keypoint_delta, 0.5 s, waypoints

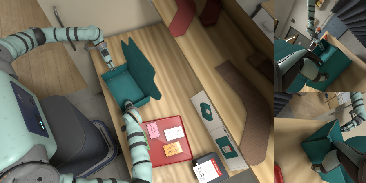R -4 885 281, 36 92 16, -50 5 86, 30, tips 13 18 104, 18 61 105, 4 60 105. L -137 824 509, 22 96 -19, -51 28 82, 31, tips 12 -18 104, 18 -62 105, 3 -60 103. Base. Camera 912, 2 92 40, 100 -2 0

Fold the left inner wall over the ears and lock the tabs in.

R501501502498499503502499495t500500500i500499500m500500500 L501475501499499498495502505t500500500i500501500m500499503 B500500499
